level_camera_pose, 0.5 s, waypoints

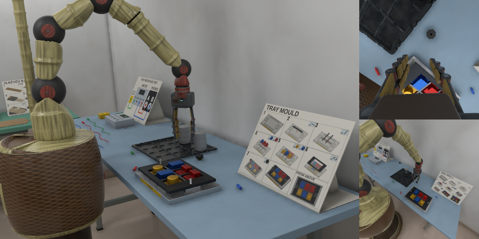R -9 436 1588, -2 100 0, 96 2 -29, 54. Base. Camera 1376, -2 23 97, 100 7 0
R498609647498600500596502471054 B500500500

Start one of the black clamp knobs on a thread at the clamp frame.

R512619660499600499599501516054 B500499500
